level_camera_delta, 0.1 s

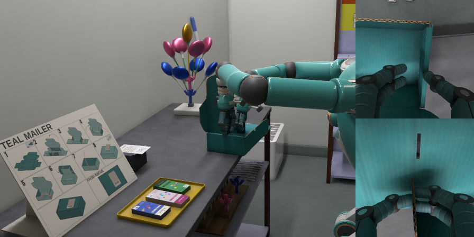R 242 571 1734, -18 98 3, -41 -5 -91, 0, tips 0 -9 129, 12 5 130, -12 5 130. L 163 502 1531, 0 100 -1, -49 -1 -87, 26, tips 0 23 146, 12 -21 147, -12 -21 147. Base. Camera 593, -2 28 96, 100 6 0

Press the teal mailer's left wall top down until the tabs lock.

R499501501500500500500t500517489i500484487m500484488 L502492502502500499499t500499501i500500500m500500500 B500500500
